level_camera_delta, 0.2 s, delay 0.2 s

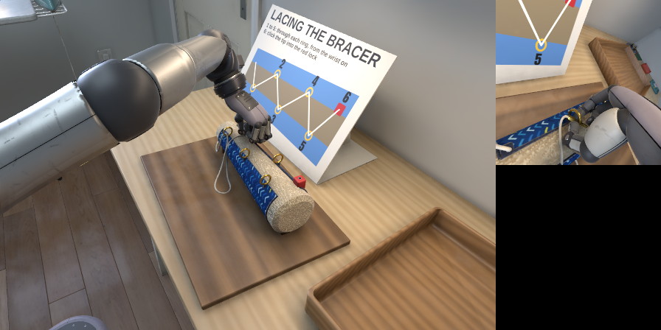R 14 415 585, -6 100 6, 83 8 -56, 0, tips 15 30 90, 15 47 92, 6 37 57, -8 35 50. Base. Camera 509, 1 63 77, 100 -1 0

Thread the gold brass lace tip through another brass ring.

R493499503500500500501t500499500i500501500m500500500r500500500 B500500500
